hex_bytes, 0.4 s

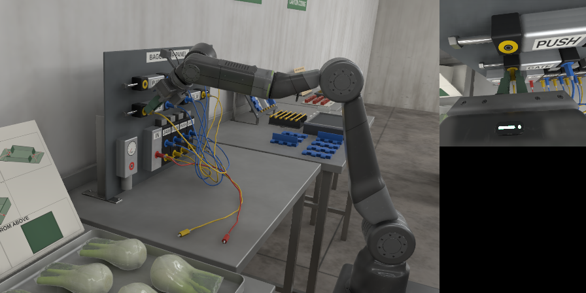R -186 272 1239, -64 70 32, 44 0 90, 12. Base. Camera 538, 2 29 96, 100 -6 0

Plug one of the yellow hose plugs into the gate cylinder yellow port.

7F98027F3800800800C807FA801801
